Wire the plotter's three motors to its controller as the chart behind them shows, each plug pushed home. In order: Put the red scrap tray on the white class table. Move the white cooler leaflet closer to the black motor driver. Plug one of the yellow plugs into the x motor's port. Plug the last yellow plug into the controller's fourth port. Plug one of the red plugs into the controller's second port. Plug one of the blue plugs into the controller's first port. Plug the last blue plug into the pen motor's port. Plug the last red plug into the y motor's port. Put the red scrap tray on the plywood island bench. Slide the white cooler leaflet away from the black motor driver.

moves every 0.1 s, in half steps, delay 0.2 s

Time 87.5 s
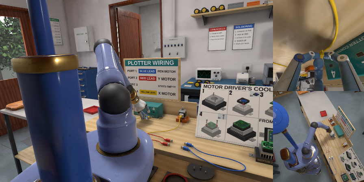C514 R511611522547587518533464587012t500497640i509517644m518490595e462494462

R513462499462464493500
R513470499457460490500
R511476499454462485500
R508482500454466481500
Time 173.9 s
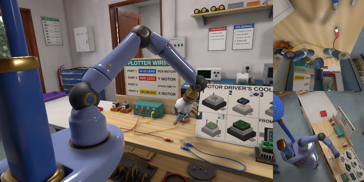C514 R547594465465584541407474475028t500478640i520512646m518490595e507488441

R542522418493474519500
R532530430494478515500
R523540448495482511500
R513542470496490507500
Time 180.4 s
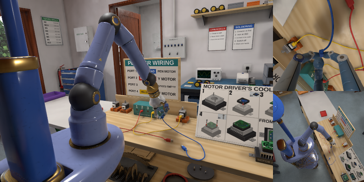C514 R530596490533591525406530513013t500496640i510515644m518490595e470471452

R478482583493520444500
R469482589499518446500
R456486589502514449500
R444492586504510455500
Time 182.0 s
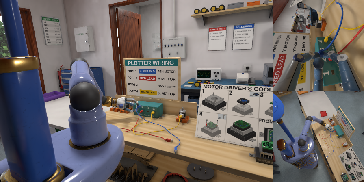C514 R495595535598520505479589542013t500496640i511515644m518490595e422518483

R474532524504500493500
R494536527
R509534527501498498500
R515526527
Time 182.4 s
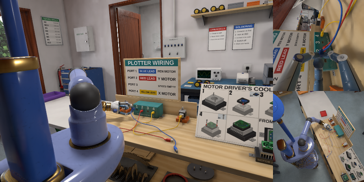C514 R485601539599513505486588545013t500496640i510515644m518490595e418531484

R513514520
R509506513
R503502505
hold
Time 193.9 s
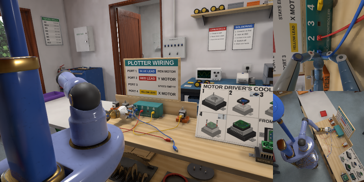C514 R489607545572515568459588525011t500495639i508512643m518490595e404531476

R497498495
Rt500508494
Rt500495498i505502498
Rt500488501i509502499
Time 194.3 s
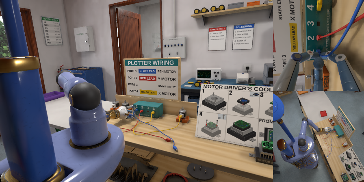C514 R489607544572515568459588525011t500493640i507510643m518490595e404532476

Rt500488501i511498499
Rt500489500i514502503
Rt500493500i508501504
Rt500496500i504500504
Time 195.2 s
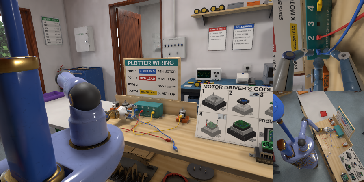C514 R488607544572515568459588525028t500478640i520512647m518490595e403531476

R495500503499508502500
R488498505500516506500
R478494510501528511500
R473492513502538515500
R473488513503546519500
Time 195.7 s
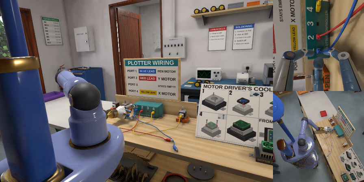C514 R487607544577517562458586528028t500478640i520512647m518490595e403530476

R478484510504550524500
R485480510505550526500
R487478509504550528500
R488478507505548526500
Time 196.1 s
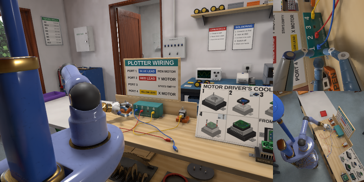C514 R481604546590530531458578546028t500478640i520512647m518490595e413520479

R490480507506544524500
R492484506503532518500
R497490503501520511500
R500496500501510504500
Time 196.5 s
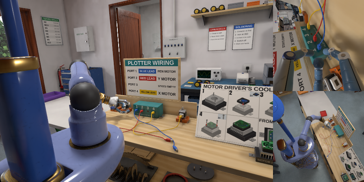C514 R478601547589545505462569561028t500478640i520512647m518490595e423519483

hold
hold
R500498500
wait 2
R502498501
hold
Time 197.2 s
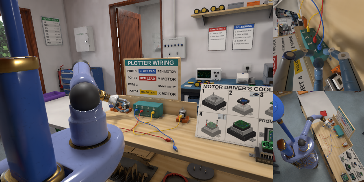C514 R478600547589547501463569563028t500478640i520512647m518490595e424519484

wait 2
R497492495
R494482486502502501500
R496472472505506504500
R503470459510514509500
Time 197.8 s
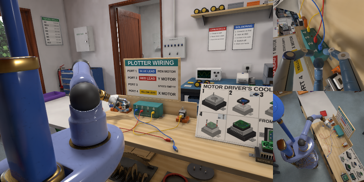C514 R478599547589547501463569563028t500478640i520512647m518490595e424519484

R518474445518526518500
R531480434523536523500
R539486428528542527500
R542490427530544527500
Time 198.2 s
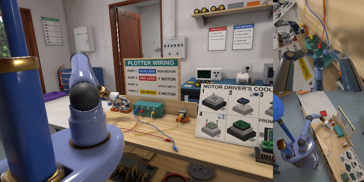C514 R481593535582556493468556576028t500478640i520512647m518490595e427503479

R544492425532544526500
R546494426535544524500
R545498428536544519500
R545502430538546513500
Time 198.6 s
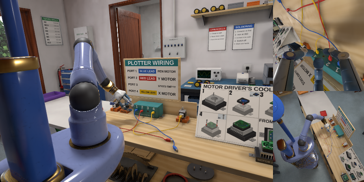C514 R488592521569571486484534593028t500478640i520512647m518490595e434492474

R545504430540546511500
R545504430541544510500
R543506429540544505500
R542506431539544501500
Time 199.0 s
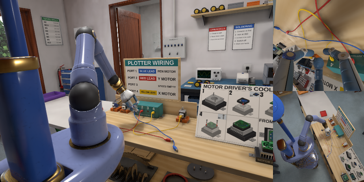C514 R498593504556582488518502598028t500478640i520512647m518490595e441479465

R541506430537544496500
R539506430538544492500
R539506430536546489500
R541506428532548490500
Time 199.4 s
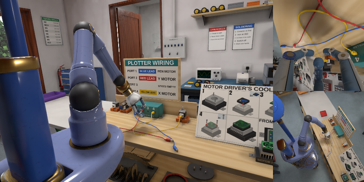C514 R507595490555583494548475584028t500478640i520512647m518490595e438476461

R545506428522550490500
R549508422513554491500
R550508419504558493500
R553508417499560496500
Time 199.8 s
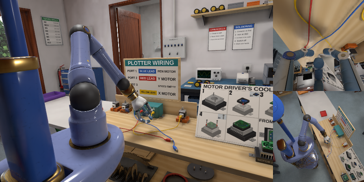C514 R515596476558581490569458559028t500478640i520512647m518490595e435479463

R553508417497560497500
R552508419496558499500
R552510419496558499500
R551510421494558498500
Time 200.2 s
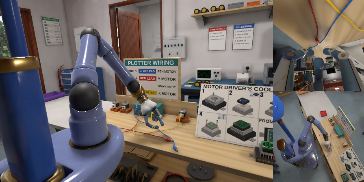C514 R526598458550579465586456525028t500478640i520512647m518490595e445482468

R543518435496548499500
R533524449498538499500
R519524470498522499500
R508520488
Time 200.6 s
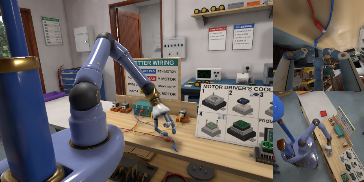C514 R535601443534578447589455492028t500478640i520512647m518490595e462488472

R501512498
R500504500
hold
hold
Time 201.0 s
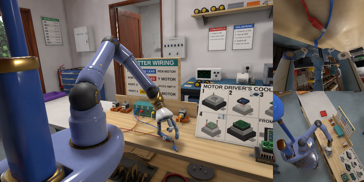C514 R537605440530577444588455486028t500478640i520512647m518490595e468492474

R502510492500498500500
R505522483499494502500
R507532477499492504500
R505536474499492504500
R504530480
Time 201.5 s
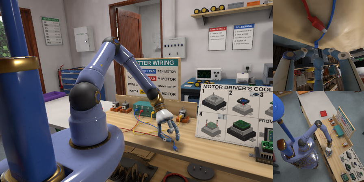C514 R538607438531577444589456488028t500478640i520512647m518490595e469494475

R501520488
R501510496
hold
hold
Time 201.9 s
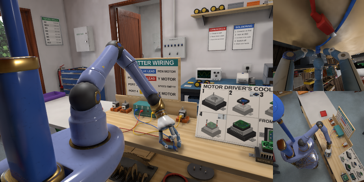C514 R538613434532577445590457491028t500478640i520512647m518490595e472499476

hold
R502502501
R504504501
hold
hold
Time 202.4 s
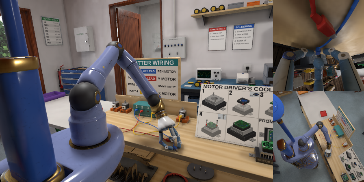C514 R539614434532577445590457491028t500478640i520512647m518490595e472499477

R500500500
hold
hold
hold
R500498500
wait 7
Rt500514501i490494499
Ri484491492
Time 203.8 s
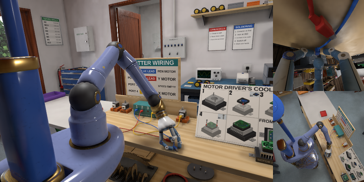C514 R539614434532577445590457491028t500478640i520512647m518490595e472499477

Rt500515499i484491491
Rt500511497i485491490
Rt500518491i487488490
Rt500520488i488486490
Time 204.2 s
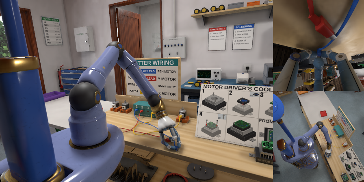C514 R539614434532577445590457491014t500489642i510510644m518490595e472499477

Rt500521488
hold
Rt500516490
hold
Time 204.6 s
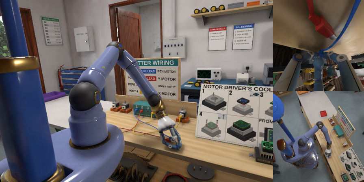C514 R539614434532577445590457491013t500495641i509515644m518490595e472499477

hold
hold
hold
R502490501
R503476503500498500500
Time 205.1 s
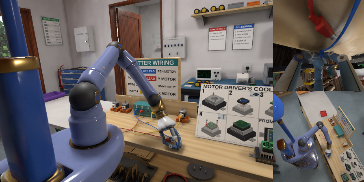C514 R539614434532577445590457491013t500496641i509516644m518490595e472499477

R501460511500494500500
R498450520500486500500
R488448534500470500500
R481452546498454499500
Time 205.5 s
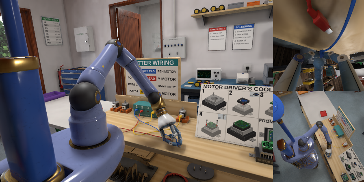C514 R539608436534578447590457494013t500496641i509516644m518490595e469493474

R474458555498444501500
R472464561498440501500
R471472558495440503500
R469478558492440506500
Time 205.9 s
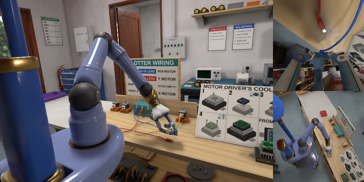C514 R536599445547578458588458521013t500496641i509516644m518490595e457486471

R471484558487440509500
R472488556483442508500
R474488555474448509500
R475488551466454509500
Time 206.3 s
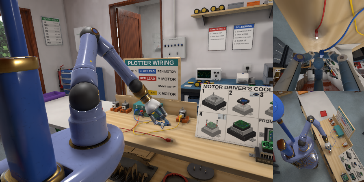C514 R530594458558579478572463559013t500496641i509516644m518490595e444481467

R478490548459456507500
R478492548455458506500
R478492548453460505500e517498499
R479492546453462503500e511504505
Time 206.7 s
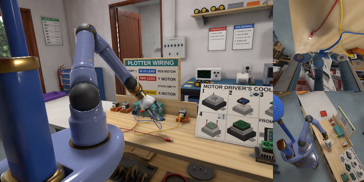C514 R524592470561577480543489590013t500496641i509516644m518490595e443478464

R477492545455462498500
R472494546454462493500
R472494546453460489500
R473494544454460485500
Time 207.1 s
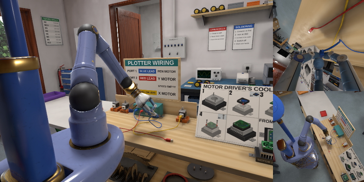C514 R520590480567570474516522596013t500496641i509516644m518490595e442481466

R473494544455462483500
R470494546455462481500
R471496544458462478500
R472496540462460473500
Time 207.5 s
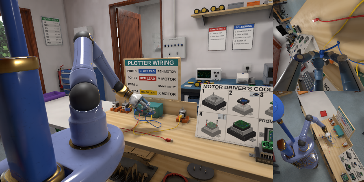C514 R515588488579555474495549587013t500496641i509516644m518490595e435486470

R472496540463460469500
R472496540464460467500
R475498537466464467500
R477498531467468470500
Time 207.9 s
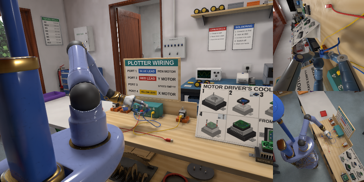C514 R510587497593533486484574565013t500496641i509516644m518490595e423497474

R484498520476476476500
R493498510484486483500
R497500503
R499500502
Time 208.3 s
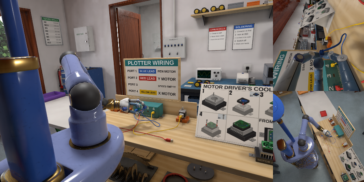C514 R505585504599511503489590543013t500496641i509516644m518490595e413508475

R500500500
hold
B500501500
B500505500
B501512500
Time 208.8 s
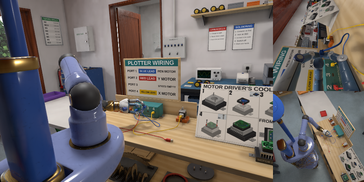C514 R505585505600507505491591540013t500496641i509516644m518490595e412510475

B501521500
B501529499
B501536499
B502542500
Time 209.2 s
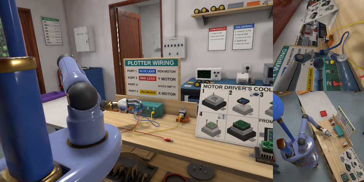C514 R501585508600508505491591540013t500496641i509516644m518490595e407510478

B502545500
B502546499
B502547499
B502546499
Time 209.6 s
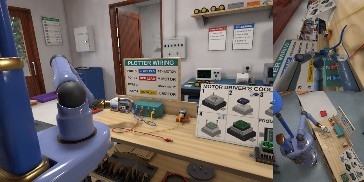C514 R487585517600508505491591540013t500496641i509516644m518490595e393510487

B502542500
B502537500
B501529500
B501521499
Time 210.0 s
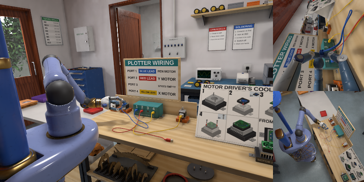C514 R471585527600508505491591540013t500496641i509516644m518490595e378510498

B500513500
hold
hold
hold
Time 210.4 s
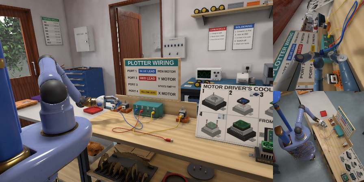C514 R463585532600508505491591540013t500496641i509516644m518490595e369510503

hold
hold
hold
R502506507
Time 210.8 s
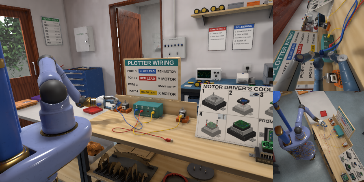C514 R463585532600508505491591540013t500496641i509516644m518490595e369510503

R501514517
R503524532
R504532543
R505536547500498500500
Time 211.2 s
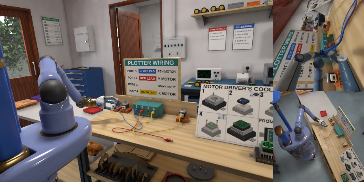C514 R463587535600508504491591540013t500496641i509516644m518490595e371514505

R504536545
R502530536
R502518523500498500500
R501508511
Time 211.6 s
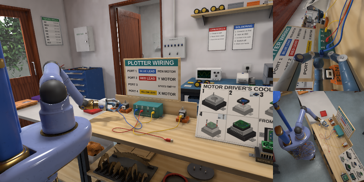C514 R464595544600507504492591540013t500496641i509516644m518490595e374522509

hold
hold
hold
R498504508
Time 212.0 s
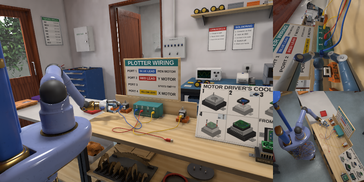C514 R464597546600507505491591540013t500496641i509516644m518490595e374524509

R495510517501500502500
R491520531
R489526540501500504500
R487528544503500505500
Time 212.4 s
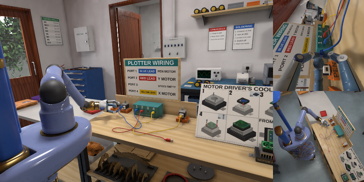C514 R463599550600508505490591540013t500496641i509516644m518490595e376526510

R490526543
R496522536501498502500
R500516529
R503510518
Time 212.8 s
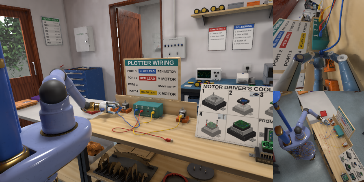C514 R461604558599510505489590542013t500496641i509516644m518490595e378531512

R504506509
R501502504
hold
hold
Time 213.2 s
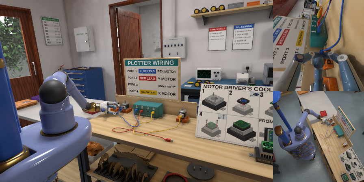C514 R462606562599511505488590542013t500496641i509516644m518490595e380535513

hold
R504500501
R506500502
R507500504
R505500504
hold
